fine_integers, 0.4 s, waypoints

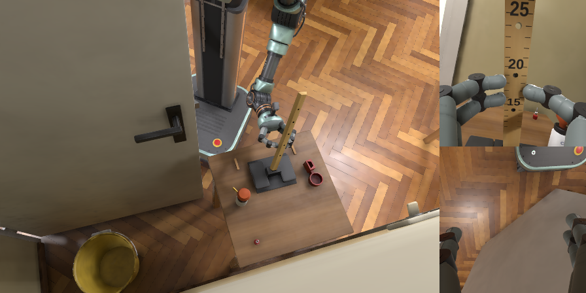R 328 -237 49, 0 0 -100, 0 100 0, 126, tips 0 -75 146, 12 74 147, -12 74 147. L 313 411 155, 74 59 32, 56 -81 18, 18, tips 0 20 130, 12 -15 131, -12 -15 131. Base. Camera 769 366 1141, -35 -13 -93, -40 92 2
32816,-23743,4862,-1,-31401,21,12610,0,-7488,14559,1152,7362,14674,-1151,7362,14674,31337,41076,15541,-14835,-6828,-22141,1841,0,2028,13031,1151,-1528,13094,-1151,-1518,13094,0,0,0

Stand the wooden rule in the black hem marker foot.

32802,-23752,4863,-1,-31397,42,12610,0,-7487,14559,1152,7361,14675,-1152,7361,14675,31341,41080,14731,-14835,-6838,-22141,384,0,1022,12431,1152,-736,12639,-1151,-727,12708,0,11,1
